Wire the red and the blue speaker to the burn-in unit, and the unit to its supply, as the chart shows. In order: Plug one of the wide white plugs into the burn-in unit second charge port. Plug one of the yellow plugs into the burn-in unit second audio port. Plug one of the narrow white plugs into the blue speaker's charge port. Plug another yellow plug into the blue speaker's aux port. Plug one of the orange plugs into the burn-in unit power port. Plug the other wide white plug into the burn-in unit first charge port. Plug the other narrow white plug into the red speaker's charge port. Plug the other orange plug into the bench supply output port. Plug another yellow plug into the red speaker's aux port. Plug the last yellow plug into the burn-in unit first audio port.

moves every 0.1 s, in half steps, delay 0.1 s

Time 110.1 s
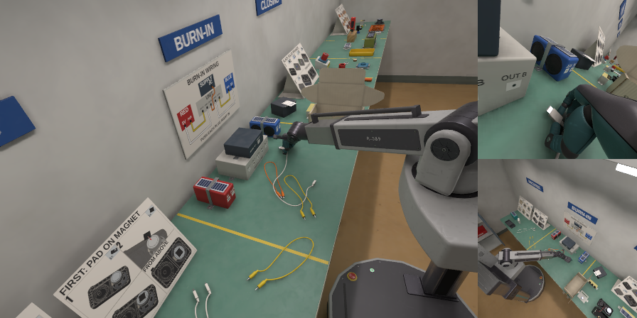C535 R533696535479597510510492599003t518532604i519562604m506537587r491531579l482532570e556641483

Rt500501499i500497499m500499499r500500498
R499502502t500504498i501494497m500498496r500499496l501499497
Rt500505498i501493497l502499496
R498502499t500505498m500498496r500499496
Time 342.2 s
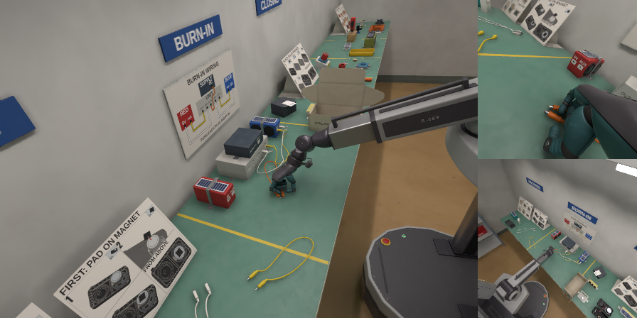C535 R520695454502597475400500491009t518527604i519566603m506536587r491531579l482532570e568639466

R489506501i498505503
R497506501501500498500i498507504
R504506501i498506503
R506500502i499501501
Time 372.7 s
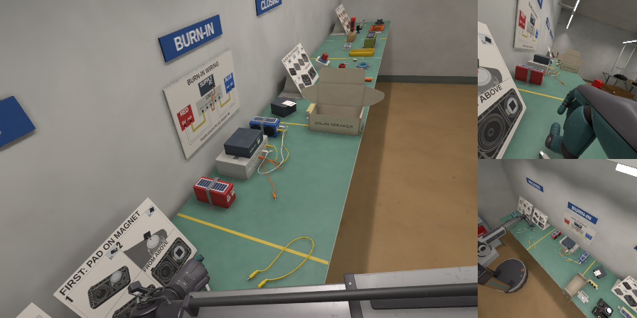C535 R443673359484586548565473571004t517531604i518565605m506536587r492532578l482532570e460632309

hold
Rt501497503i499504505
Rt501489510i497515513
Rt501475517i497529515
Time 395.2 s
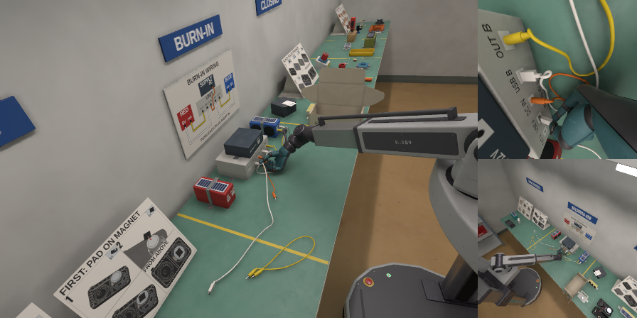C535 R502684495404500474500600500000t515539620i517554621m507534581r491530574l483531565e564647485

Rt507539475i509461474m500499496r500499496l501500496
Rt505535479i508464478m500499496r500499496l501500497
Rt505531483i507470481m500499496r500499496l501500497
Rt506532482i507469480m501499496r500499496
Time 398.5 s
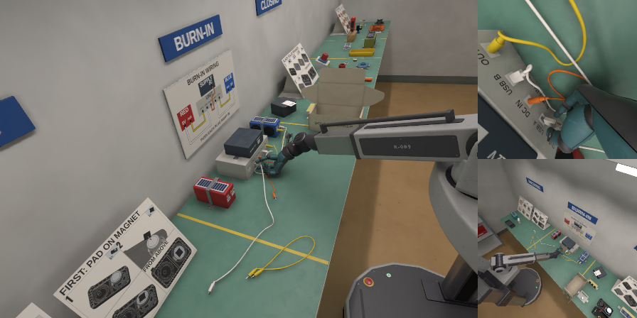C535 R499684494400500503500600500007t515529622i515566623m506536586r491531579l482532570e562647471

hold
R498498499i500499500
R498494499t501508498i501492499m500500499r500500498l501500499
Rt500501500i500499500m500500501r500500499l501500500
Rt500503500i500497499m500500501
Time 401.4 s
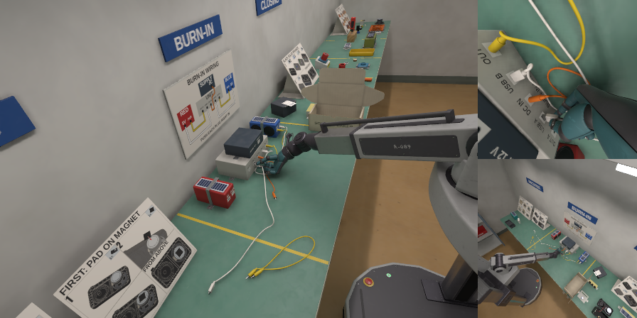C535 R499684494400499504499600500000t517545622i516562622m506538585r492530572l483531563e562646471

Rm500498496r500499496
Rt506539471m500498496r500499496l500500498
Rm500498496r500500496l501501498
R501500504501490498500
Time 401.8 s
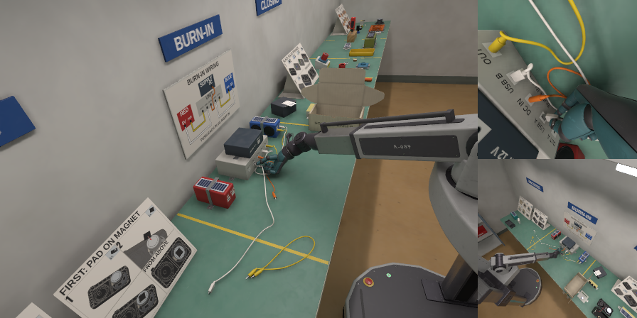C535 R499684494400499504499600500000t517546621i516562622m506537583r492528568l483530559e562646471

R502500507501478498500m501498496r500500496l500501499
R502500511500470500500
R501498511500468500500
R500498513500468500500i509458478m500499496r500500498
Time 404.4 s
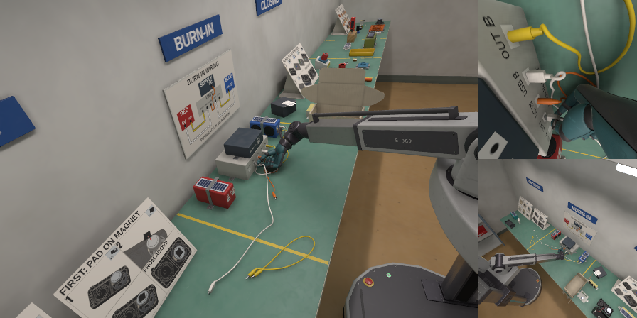C535 R499683497405500469504599487000t514547621i516564622m506535573r492528564l483531556e559646492

R484500505t510537472m501499498
hold
hold
R489500502501500503500
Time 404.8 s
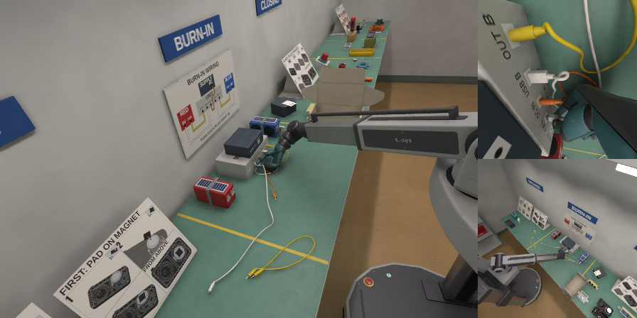C535 R498683497405501469505599485000t512548620i515564622m506534573r492528564l483531556e558646493

Rt512536473m501499498
R486498504
R485498506t510537473
hold
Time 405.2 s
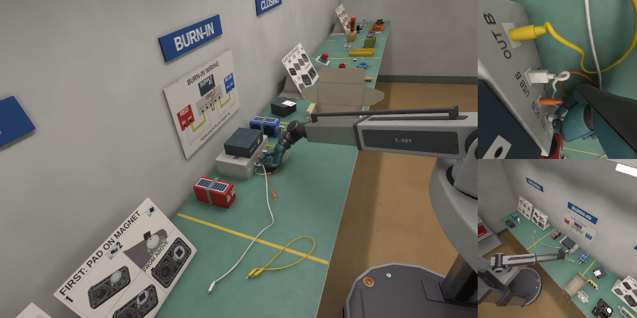C535 R498683497405500469505599486000t512548620i515564623m506534572r492528564l483531556e558646494

R486500504
hold
hold
R490498505
R492498506
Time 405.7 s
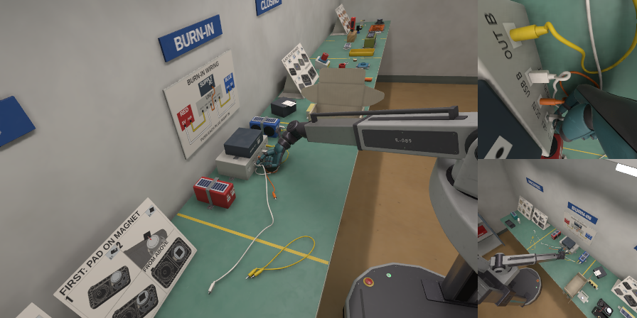C535 R498683497405500469505599486000t511548620i515564623m506534572r492528564l483531556e558646494

R492496506
R493496508
R490496509
R487498508
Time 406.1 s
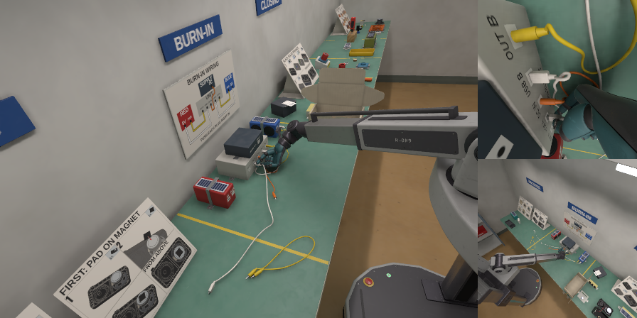C535 R498683498405500469505599486000t512548620i515565623m506534572r492528564l483531556e558646494

R484498509
R484498509
R485498507
hold
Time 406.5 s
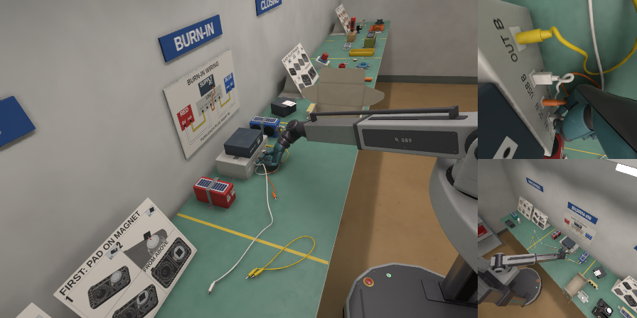C535 R497683498405500469505599486000t511549619i515565623m506534572r492528564l483531556e557646495

hold
hold
R493500502
R497502497
R502502494
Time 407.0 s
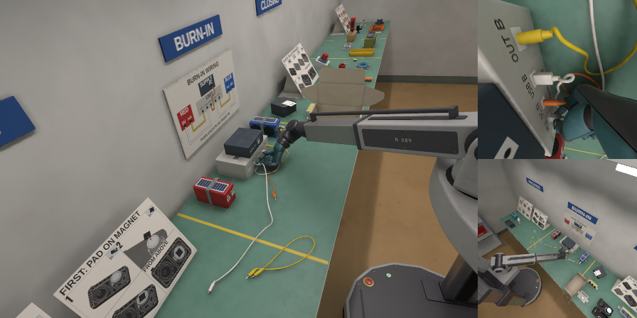C535 R497683498405500469505599486000t511549620i515565623m506534572r492528564l483531556e557646495

R504504493
R504504493
R504502495
hold
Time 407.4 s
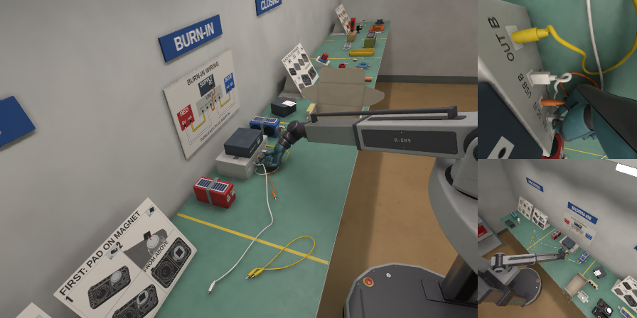C535 R498683498405500469504599486000t513548620i516564623m506534572r492528564l483531556e558646494

hold
Rt508533477i507459481m501499499r500501500l500500502
Rt505516490i504474491m500499505r500501505l500501504
R511502499t502493500i500492499m500501511r500501506l500501510
R520500503t502486501i499500500m500501509r499502511
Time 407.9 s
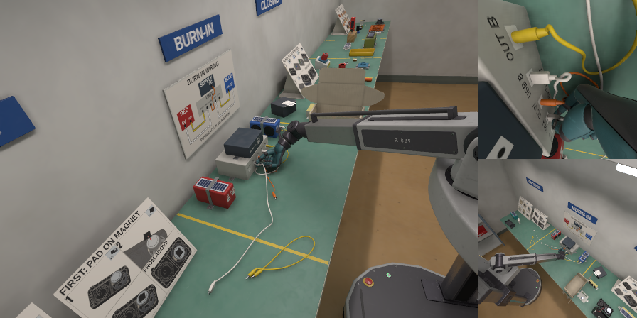C535 R498683498405499469504599486000t513546621i516563622m506534573r492529566l483531558e558646494

R532498507t501487501l500500506
R538494511t500490501i500502500m500501503r499502506
R549486511t500497500m500501505l500501505
R557476507m500501505
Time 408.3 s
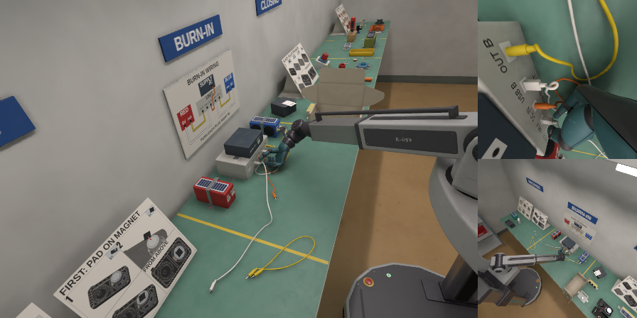C535 R505682499405500469504599486004t515531622i516563622m506535582r491531577l482532567e566645495

R545474505t500501500
R522478503
R508488503i500499500l500500501
hold
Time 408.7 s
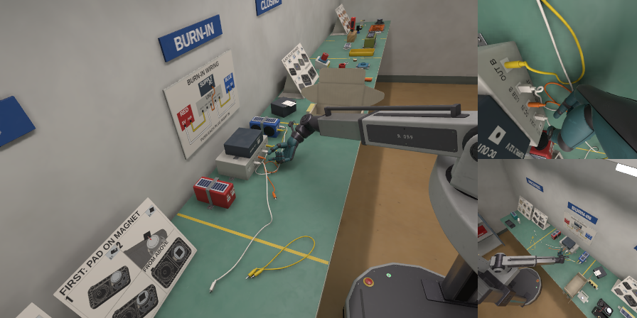C535 R513677500405500469504599486004t515532622i516564622m506536587r491532579l482532570e572641495

hold
hold
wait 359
R504496493507492504500t500499500i499504501
R511490487516482510500t500498500i500502500
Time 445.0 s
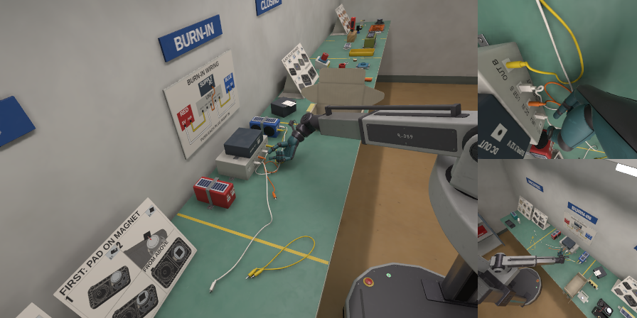C535 R514677500405500469504599486003t515532622i516563622m506536587r491532579l482532570e572641495

R513490481523474514500
R510490476528468518500
R510490472533462522500
R506490470536460523500
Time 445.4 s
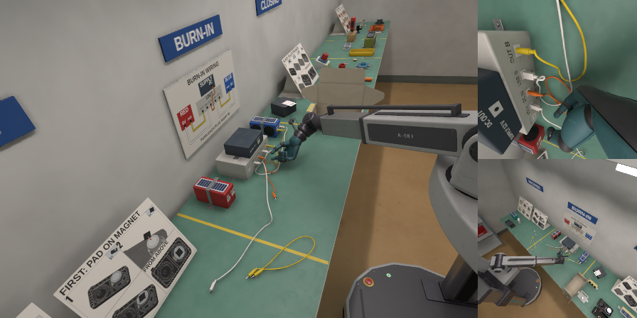C535 R517674495414496449493600505006t515530622i516565622m506536587r491532579l482532570e574640495

R503492472536458523500
R502492471536458523500
R499494472536458523500
R497494472536458523500
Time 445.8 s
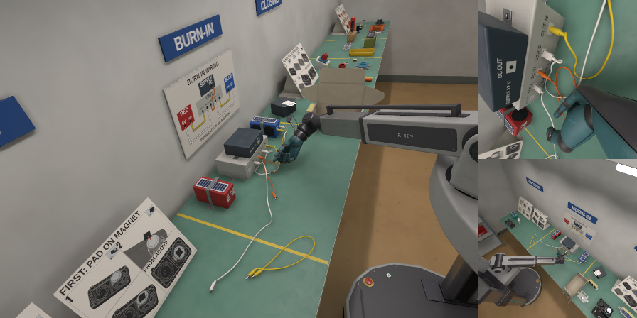C535 R519673489431499427474594524006t515530622i516565622m506536587r491532579l482532570e573640495

R495494473536458523500
R495494471536458523500
R493496472536458523500
R491496471536458525500
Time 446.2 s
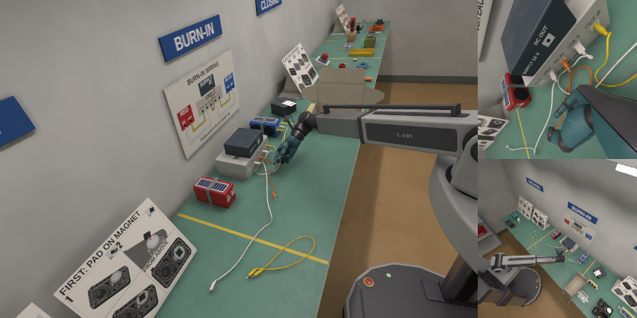C535 R519672481460515410446576536006t515530622i516565622m506536587r491532579l482532570e568638494

R491496470536458525500
R491496470536460523500
R488498468536460523500
R486500468536458523500
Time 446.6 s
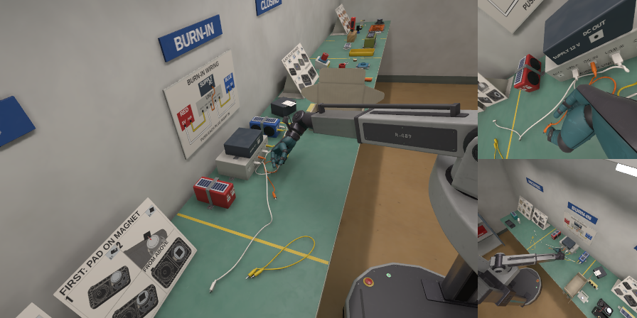C535 R518672474484535408423554534006t515530622i516565622m506536587r491532579l482532570e561634491

R486502468536458523500
R486502468536458523500
R483504469536458523500
R481508468536460523500
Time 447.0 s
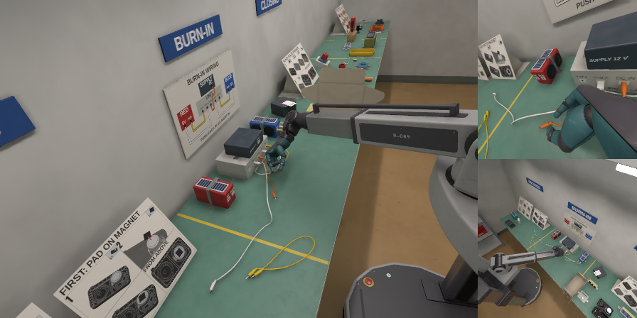C535 R516673468504559419407532518006t515530622i516565622m506536587r491532579l482532570e554631485

R479514468535460522500
R478518471535460522500
R476522477533462522500
R479524482528468518500
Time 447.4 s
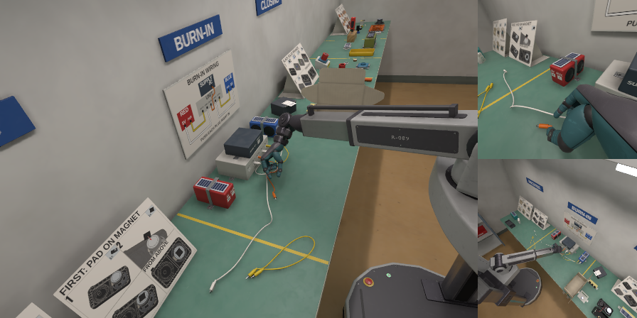C535 R512677462514579440401513495006t515530622i516565622m506536587r491532579l482532570e547630477

R480526489521478513500
R484524497512486508500
R490516499505494504500
hold
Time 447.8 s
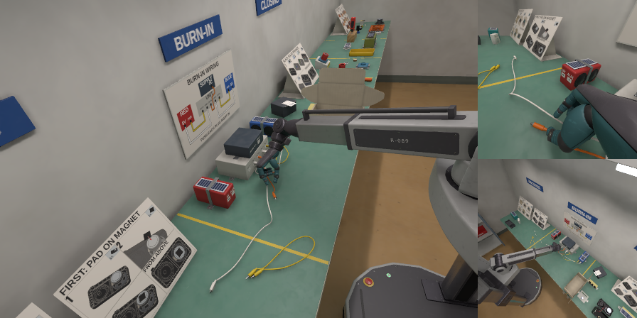C535 R508683461515587453402506481006t515530622i516565622m506536587r491532579l482532570e544632475

hold
hold
hold
R506510487t500501500i499505501
R511522474i499502501
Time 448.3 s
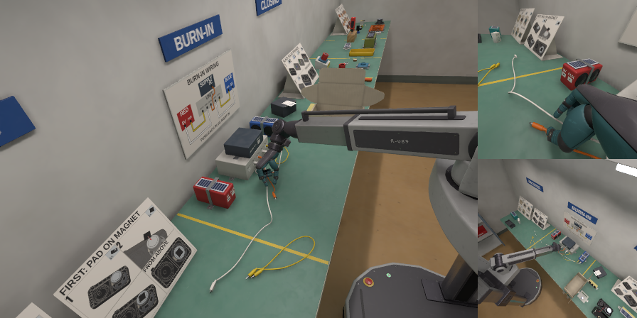C535 R508683461514587454402506481006t515530622i516565622m506536587r491532579l482532570e544632475

R512530470i499500500
R508534475501498498500t500504499i500497499r500499499
R505530485t501510497i501491498m500499497r500499496l500500498
R503524491t500499500i500499500m500501500r500499499l500500501
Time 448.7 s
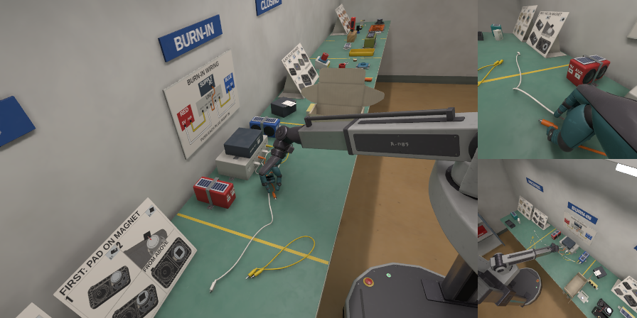C535 R511689455515587454402506480003t515532621i515565622m506536587r491532579l482532570e546638469

R501514496t501505498i501497499m500500499r500499498l501500500
Rt501515494i502486496m500499497r500499496l501499498
Rt504527487i505474490m500498496l501499496
R498500499t503522489m500498496l502499496
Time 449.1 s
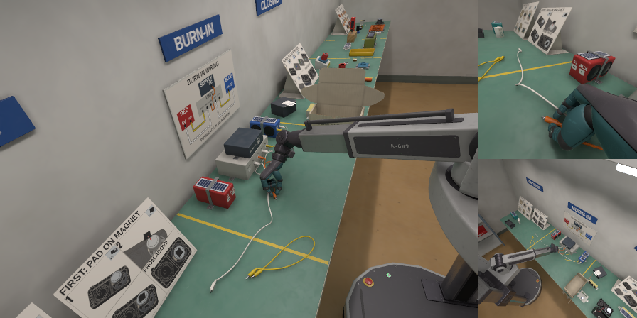C535 R511692454515587454402506480000t516541618i517557621m506535584r491531576l482531568e546639469

Rt501513494i502487496m500498496r500499496l502500496
Rt501509497i501494499m500498496r500499496l501500496
Rt500504499i500499500m500499496r500499496
R500508500t499505501m500499496r500499496l500500498
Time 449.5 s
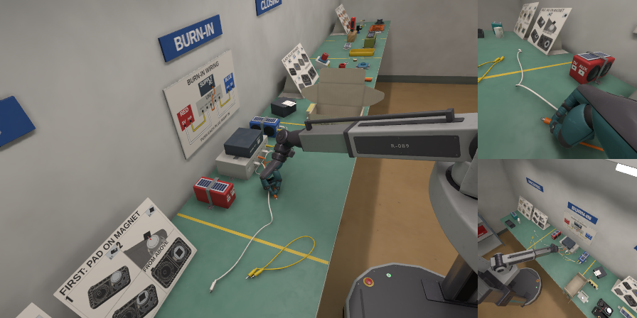C535 R511691454515588454402506480000t517543619i517554621m506534580r491530572l483531562e546639469

R501512498t499506500i500497499m500499496r500500496
R501514498m500499496
R499518497t499505500r500500497
R499520496t499503500i500499499m501500499
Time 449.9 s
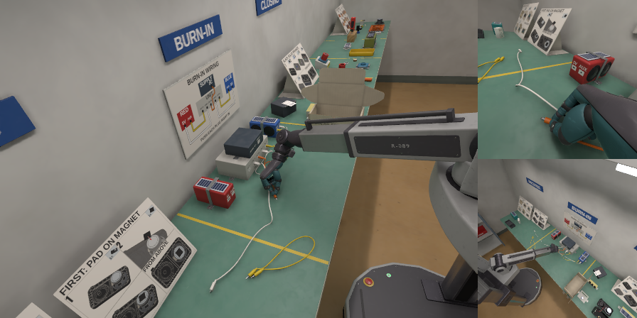C535 R511691454515587454402506480000t517544620i517555621m506533577r491529569l483531560e546639469

Rt498502501i500499500m500500501r500500499l500500502
Ri500500501m500500503r500501501l500500504
Rt498501501m500501504r500501502l500501505
R499518496t498500501i500501500m500501504r500501503l500501505
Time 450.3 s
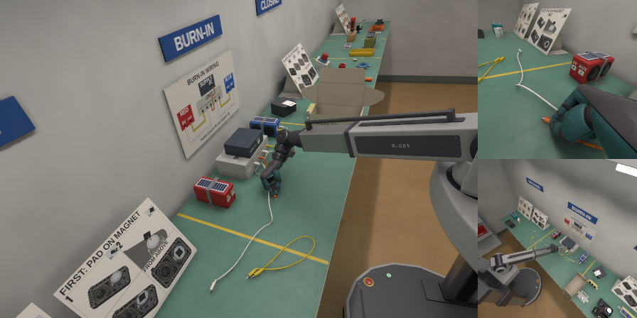C535 R511691454515587454402506480000t518544621i517556621m506533577r492530570l483531562e546640469

R499510497m500501505r500500503l500501504
R499502497m500501505l500500504
R499496497r500500501
R499492497m500501503r500500501
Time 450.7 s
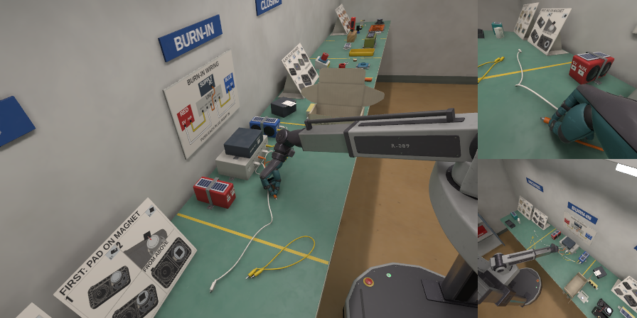C535 R511691454515587454402506480000t518544621i517557621m506534580r492530574l482531566e546639469

R499492497t498498500i500501500m500501504l500501502
Rt498493500i499504501m500501505r500501502l500501502
Rt498490500i499506501m500501506r500501502l500501502
Rr500501502l500501502
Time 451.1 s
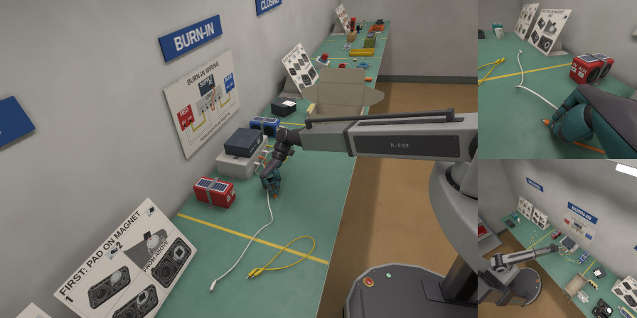C535 R511690454515588454402507480000t517541622i517558622m506535582r492531576l482532568e546638468

Rt499495500m500501502
hold
hold
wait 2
R499506502
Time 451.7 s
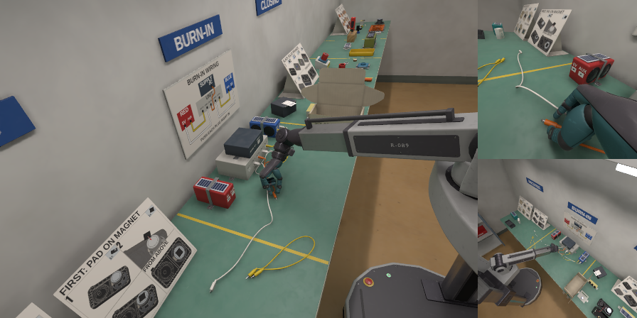C535 R511690454515588454402507480002t515532622i516563622m506536586r492532578l482532570e546638468

R499512502
R500512500
R498510499
hold
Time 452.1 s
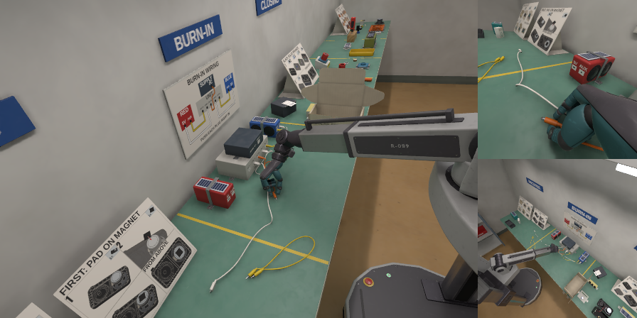C535 R511692454515587454402507480002t515532622i516563622m506536586r492532578l482532570e546639469

hold
hold
R502502501502500494500
R503502499505500487500t500502500i500498500
R503504499t500506500i501495499
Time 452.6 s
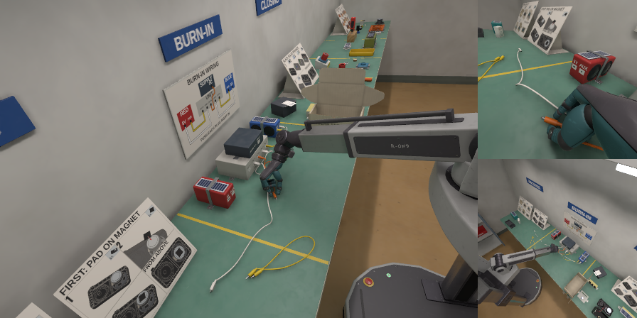C535 R512692454518587455402509480003t515532622i516564623m506536586r492532578l482532570e545638468

R501506498499500496500
Ri500496499
Rt500504500i499502500
Rt500503499i499503501
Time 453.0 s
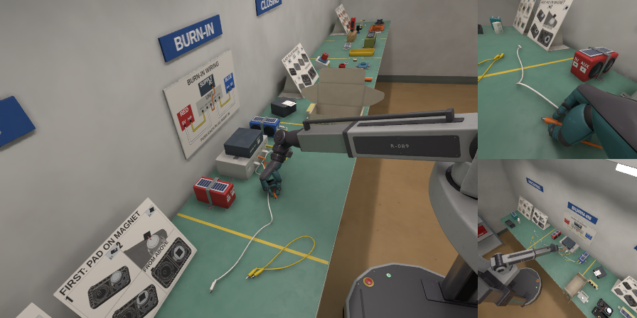C535 R512692454520587455403512480000t515537622i517561622m506536586r492532578l482532570e544638468

Rt501511495i500494499m500499497r500499497l501499498
Rt502520490i502485495m500498496r500499496l501499496
Rt504531484i505471489m500498496r500499496l502499496
Rt504530484i505470488m500498496r500499496l502500496
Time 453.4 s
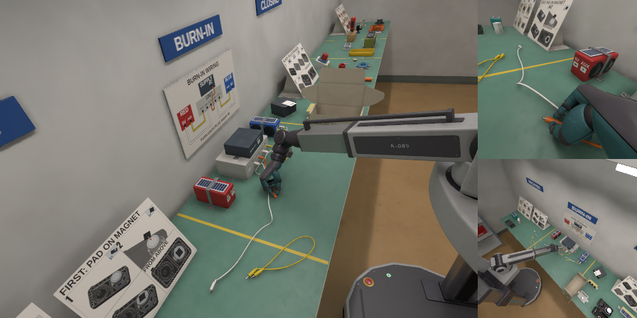C535 R512692453520587455403512480000t516542620i516560622m506536585r492531575l482532567e544638468

Rt504526486i505474489m500498496r500499496l502500496
Rt502524489i503479492m500498496r500499496l501499496
Rt501519493i502485495m501498496r500499496l500499496
Rt500513496i500491497m501499496r500499496l500500499
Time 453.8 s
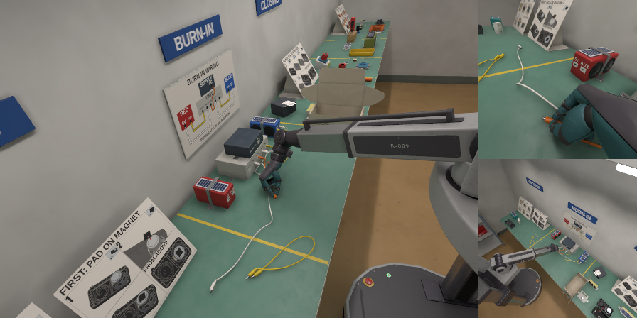C535 R512692454520587455403513480000t516543621i519558622m506535582r492530571l484531562e544638468

Rt500508498i498496499m501499496r500500498l500501502
R500508500i499495499m500498497r500501501l500501504
hold
R500504500t500510496m500499499r499500502l500500503
